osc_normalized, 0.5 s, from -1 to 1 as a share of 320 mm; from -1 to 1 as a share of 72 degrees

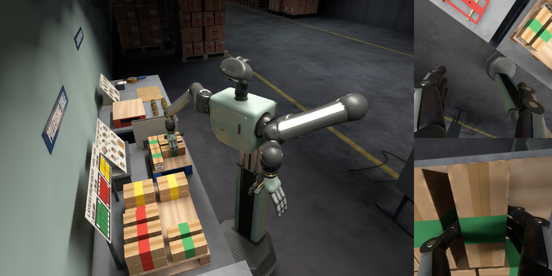R 10 -682 157, 0 0 -100, 48 87 0, 67, tips 0 -42 145, 23 43 146, 0 43 146, -23 43 147. L 331 353 552, 0 0 -100, 0 -100 0, 126, tips 0 76 145, 23 -74 147, 0 -74 147, -23 -74 147. Base. Camera 1025 720 1364, -59 -59 -55, -69 72 -3

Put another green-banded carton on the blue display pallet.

[0.000, 0.000, 0.000, 0.000, 0.000, 0.000, -0.30, 0.000, -0.058, 0.003, 0.000, 0.037, 0.001, 0.000, 0.037, 0.001, 0.000, 0.037, 0.001, 0.000, 0.000, 0.000, 0.000, 0.000, 0.000, -1.00, 0.000, 0.000, 0.000, 0.000, 0.000, 0.000, 0.000, 0.000, 0.000, 0.000, 0.000, 0.000, 0.000, 0.000, 0.000]
